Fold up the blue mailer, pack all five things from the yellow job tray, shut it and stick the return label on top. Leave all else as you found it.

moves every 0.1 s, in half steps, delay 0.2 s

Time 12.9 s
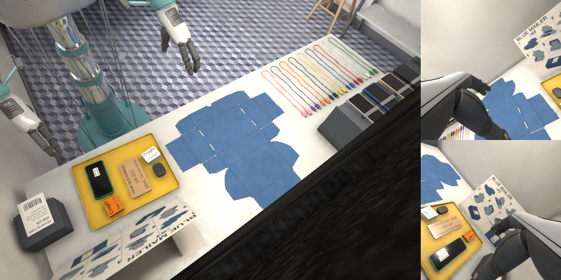C560 R396651336500600500571500430096t515488623i521606624m504606625e322621394 L484627389500600500429500570096t515512623i521394624m504394625e460600476

hold
B501502499
B504509497
B508518495
B512527492
B516535489
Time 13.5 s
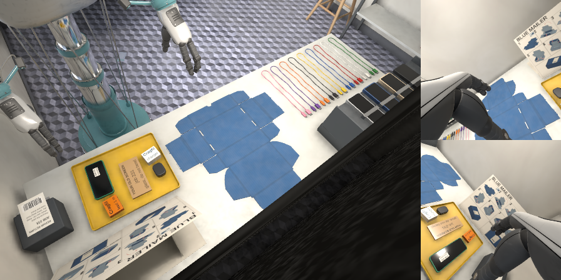C560 R398651337500600500571500429096t515488623i521606624m504606625e325621396 L486627389500600500429500571096t515512623i521394624m504394625e464600476

B519543487
B522549485
B525554483
B527558482
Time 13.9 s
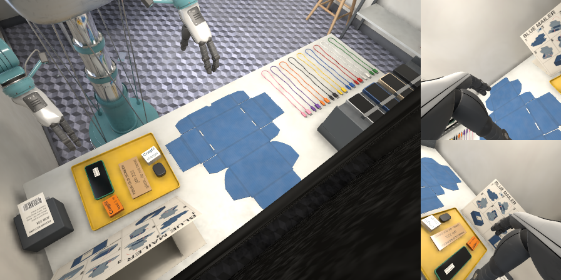C560 R412651343500600500568500427096t515488623i521606624m504606625e340621404 L502627392500600500432500574096t515512623i521394624m504394625e483600480

B528560481
B528562481
B528562481
B528561481
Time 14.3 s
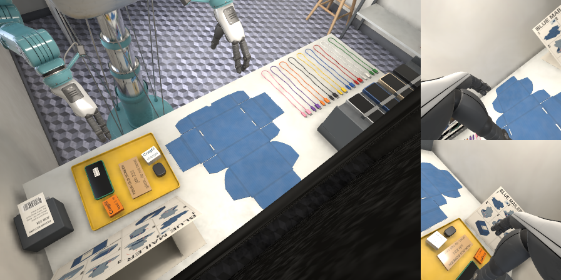C560 R432651351500600500564500423096t515488623i521606624m504606625e364621416 L525627394500600500436500577096t515512623i521394624m504394625e510600483

B527558481
B525554483
B523550485
B520544487
